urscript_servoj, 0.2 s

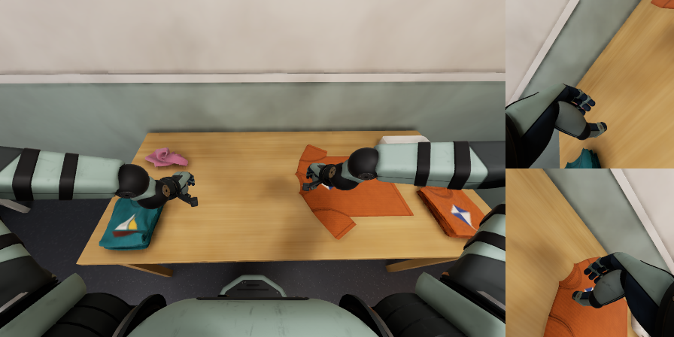R joints 131 45 40 128 47 26 -19, 473 -210 214, 1 0 -100, 100 2 1, 35, tips 13 16 105, 18 63 106, 3 63 105, -10 63 102. L joints 138 43 27 138 40 36 -15, 440 229 211, 9 0 -100, -100 1 -9, 34, tips 13 -16 104, 17 -63 105, 3 -63 105, -10 -63 102. Torso joints 808. Base. Head 0 52. Camera 130 7 734, 61 0 -79, 0 -100 0
servoj([2.2791, 0.7806, 0.6904, 2.2383, 0.8125, 0.4486, -0.3246]) # right
rq_move(145) # right
set_thumb([0.013, 0.016, 0.105]) # right
set_index([0.018, 0.063, 0.106]) # right
set_middle([0.003, 0.063, 0.105]) # right
set_ring([-0.010, 0.063, 0.102]) # right
servoj([2.4133, 0.7553, 0.4762, 2.4137, 0.6912, 0.6247, -0.2701]) # left
rq_move(147) # left
set_thumb([0.013, -0.016, 0.104]) # left
set_index([0.017, -0.063, 0.105]) # left
set_middle([0.003, -0.063, 0.105]) # left
set_ring([-0.010, -0.063, 0.102]) # left
set_torso([0.808])
set_base([0.000, 0.000, 0.0000])
set_head([0.0009, 0.9082])

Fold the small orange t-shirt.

servoj([2.2781, 0.7758, 0.6921, 2.2372, 0.8133, 0.4480, -0.3202]) # right
set_index([0.018, 0.063, 0.105]) # right
set_middle([0.003, 0.064, 0.105]) # right
servoj([2.4136, 0.7597, 0.4742, 2.4119, 0.6888, 0.6241, -0.2781]) # left
set_index([0.017, -0.064, 0.106]) # left
set_base([0.001, -0.035, -0.0019])
